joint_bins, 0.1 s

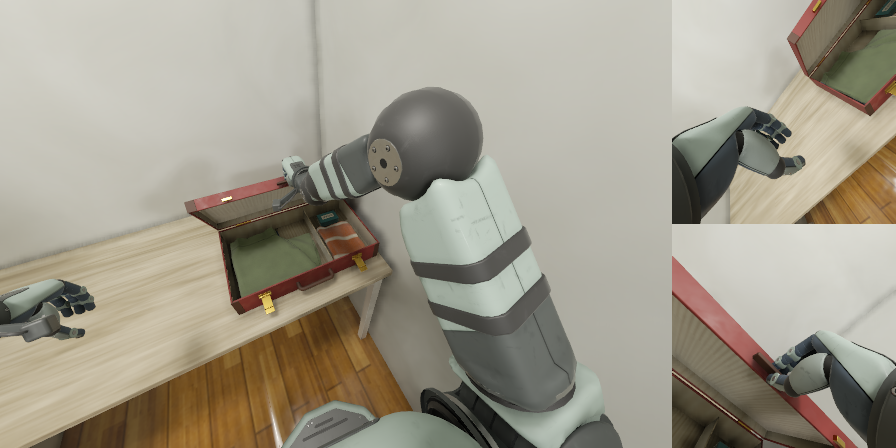R joints 141 -9 10 96 7 30 8, 677 -84 364, 59 8 -80, 80 8 60, 3, tips 12 27 104, 18 41 105, 3 43 104, -11 43 102. L joints 170 66 45 134 78 -7 -24, 399 308 370, 0 0 -100, -100 -9 0, 30, tips 13 -18 104, 18 -61 105, 3 -61 105, -11 -61 103. Torso joints 777. Base. Head -20 46. Camera 128 -26 732, 65 -24 -72, -34 -94 0

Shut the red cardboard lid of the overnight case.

128 127 130 140 133 145 133 2 127 129 128 128 128 128 128 128 128 128 127 127 128 128 128 128 128 128 128 96 128 128 128 128 128 128 128 128 128 128 128 128 128 128 128 128 128 128
